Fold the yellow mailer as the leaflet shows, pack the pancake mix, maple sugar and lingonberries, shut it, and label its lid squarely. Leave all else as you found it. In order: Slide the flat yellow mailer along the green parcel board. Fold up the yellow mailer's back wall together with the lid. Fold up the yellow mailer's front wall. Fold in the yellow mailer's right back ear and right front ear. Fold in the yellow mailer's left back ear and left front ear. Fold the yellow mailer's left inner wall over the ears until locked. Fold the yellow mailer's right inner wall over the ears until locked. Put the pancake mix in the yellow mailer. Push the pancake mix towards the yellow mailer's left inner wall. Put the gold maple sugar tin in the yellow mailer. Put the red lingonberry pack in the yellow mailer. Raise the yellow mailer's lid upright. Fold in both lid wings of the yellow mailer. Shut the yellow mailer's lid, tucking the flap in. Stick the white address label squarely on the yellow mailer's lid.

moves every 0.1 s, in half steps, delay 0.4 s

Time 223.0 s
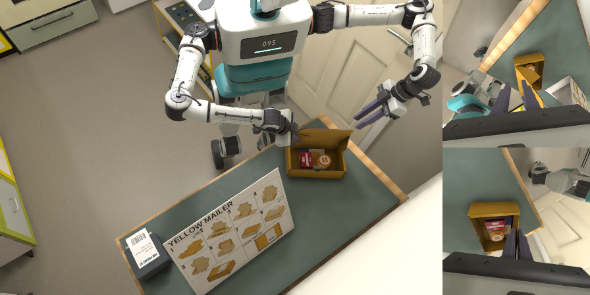C561 R567759405552582525508466594007e458694398 L614735408459591496493493401042e662677482

L434510477489498489500
L457514473492498492500
L484520470
L499524471
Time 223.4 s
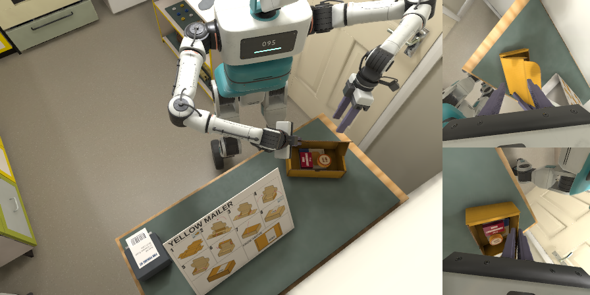C561 R567760403553575540506450586007e460701398 L594731402482596479492477403061e655664473

R500500500 L500526474
L500530478
R501498503 L500534485e494506484
L500540494e495508487
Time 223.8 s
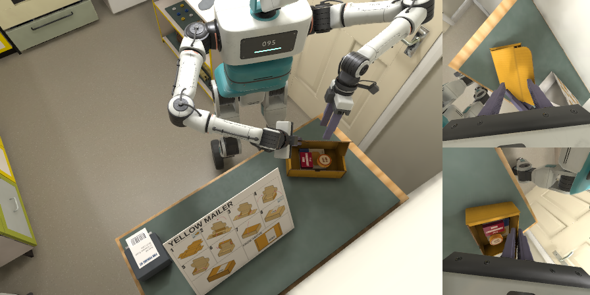C561 R567760403554575539507450586007e460701398 L584734396488596473492472404061e648660463

L502544501e498512488
L502546512
L502544520506500500491
L502536520506500500500
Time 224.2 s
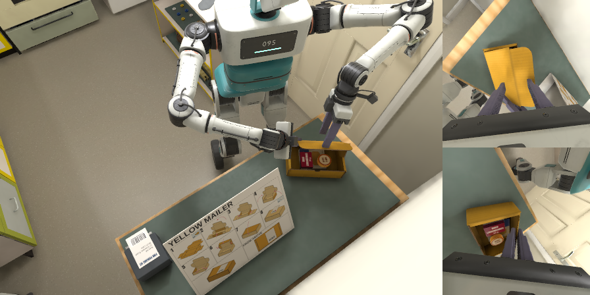C561 R567761403554575540508449586007e460702398 L584739391488595472492471405061e647661460

L501524513504500500476
L501516509
hold
hold
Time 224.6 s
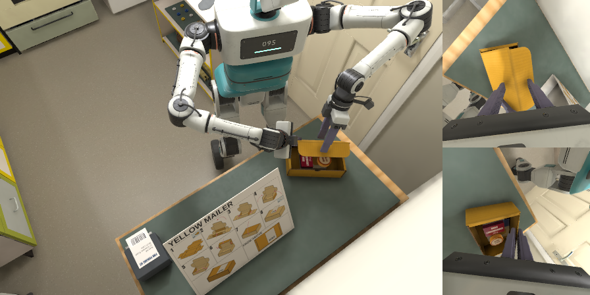C561 R567761404554574540507449586007e460701398 L584745390488595471492470405062e647663458

hold
hold
hold
R500498500498494499503 L499504502502500501494
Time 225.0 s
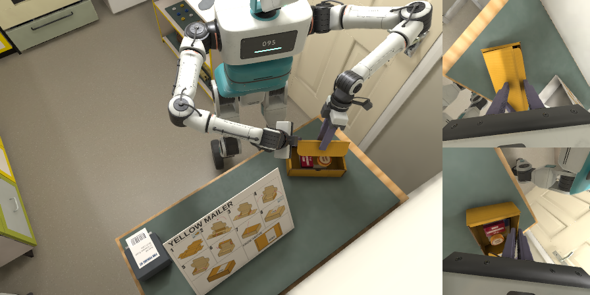C561 R567761403553575540507449586007e460701398 L584748392488595473492472404040e647664458

R500498500498490499526 L499500502
R492502494498492499500 L500498500
R480506485498496499535 L500498500499502502500
R462508482e472496504 L501500498
R447500487500498500511
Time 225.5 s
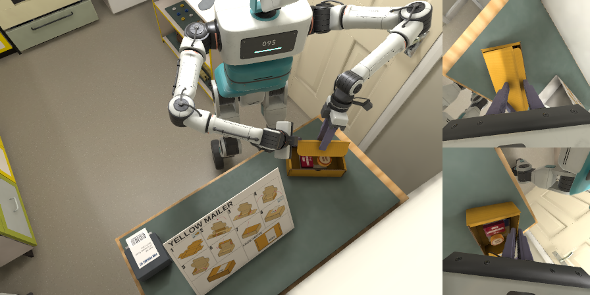C561 R567761403553575540506449586007e460702398 L584748392488596473492472404040e647664458

R436484493
R432474498502500501484 L501504498503502499500
R437466500 L502514486518500499500
R445462503500500500492 L502526475535500499500
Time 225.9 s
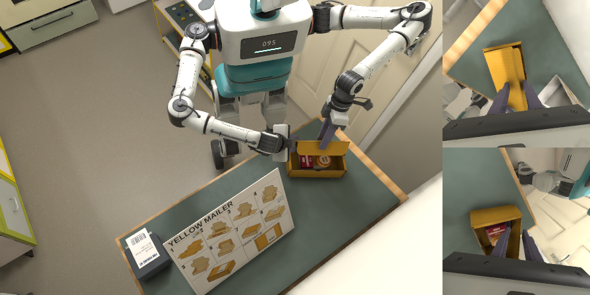C561 R563761401552575541503450587042e458702399 L584748392487596473493472404037e647664458

R449460503e457472515 L501532472542502498500
R454462502 L502536475544502499500
R471476503 L500538478542500498500
L501536481539500499500
